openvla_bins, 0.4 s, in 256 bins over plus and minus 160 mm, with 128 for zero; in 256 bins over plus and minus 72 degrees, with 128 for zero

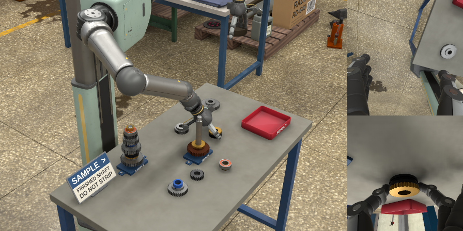R 176 67 2065, 51 59 63, -34 -54 77, 49, tips 0 -37 145, 23 104 128, 0 30 146, -23 103 128. L 299 -408 2295, -1 83 56, -43 51 -75, 126, tips 0 76 145, 23 -74 147, 0 -74 147, -23 -74 147. Base. Camera 2048, 0 -83 -56

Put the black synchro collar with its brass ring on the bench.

128 129 129 128 128 128 71 128 128 128 128 128 128 128 128 128 128 128 128 128 128 128 128 128 128 255 128 128 128 128 128 128 128 128 128 128 128 128 128 128 128
